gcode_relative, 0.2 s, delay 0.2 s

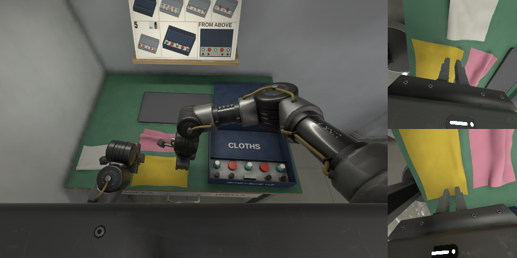R 379 54 61, 4 14 -99, 100 -4 3, 14. L 383 236 62, 23 6 -97, 97 -4 23, 14. Base. Head 0 60. Camera 117 1 788, 50 0 -87, 0 -100 0

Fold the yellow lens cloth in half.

T1 G91 G1 X0.7 Y-0.1 Z-10.1 A0.0 B0.7 C0.2 S14.1
T2 G91 G1 X1.7 Y-1.2 Z-9.8 A0.0 B3.8 C0.1 S13.9
